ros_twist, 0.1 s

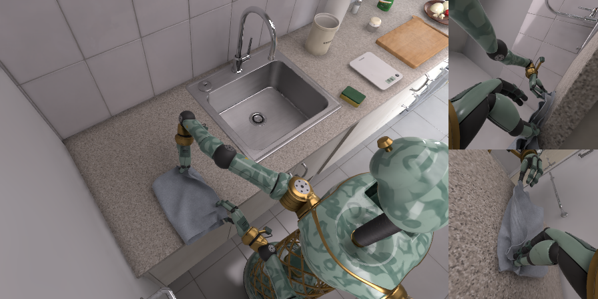R 253 -530 933, 22 -13 -97, 50 87 0, 0, tips 12 35 106, 19 42 106, 3 41 106. L 230 -313 944, 27 -79 -55, 6 58 -81, 46, tips 10 -7 105, 18 -66 105, 3 -66 105. Camera 453 -82 1867, -35 -39 -85, -80 60 5

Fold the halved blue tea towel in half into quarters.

right_twist: {linear: {x: 0.000, y: 0.000, z: 0.000}, angular: {x: 0.00, y: 0.00, z: 0.00}}
right_gripper: {position: 0.000}
right_thumb: {thumb_x: 0.000, thumb_y: 0.000, thumb_z: 0.000}
right_index: {index_x: 0.000, index_y: 0.000, index_z: 0.000}
right_middle: {middle_x: 0.000, middle_y: 0.000, middle_z: 0.000}
left_twist: {linear: {x: 0.000, y: 0.000, z: 0.000}, angular: {x: 0.00, y: 0.00, z: 0.00}}
left_gripper: {position: 0.031}
left_thumb: {thumb_x: 0.002, thumb_y: -0.013, thumb_z: -0.010}
left_index: {index_x: 0.000, index_y: 0.000, index_z: 0.000}
left_middle: {middle_x: 0.000, middle_y: 0.000, middle_z: 0.000}
